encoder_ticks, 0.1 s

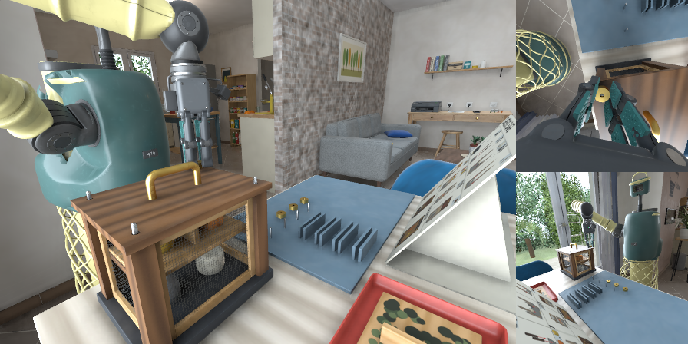R joints 140 45 51 118 -61 -76 4, 616 -189 215, 1 -1 -100, 81 -59 1, 21. Torso joints 490. Base. Camera 970 -546 328, -49 82 -29, 86 50 -3
3639,2560,2632,3396,1357,1182,2095,21,490,0,0,2048

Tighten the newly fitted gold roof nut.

3672,2539,2586,3398,1374,1213,2381,12,491,0,0,2048
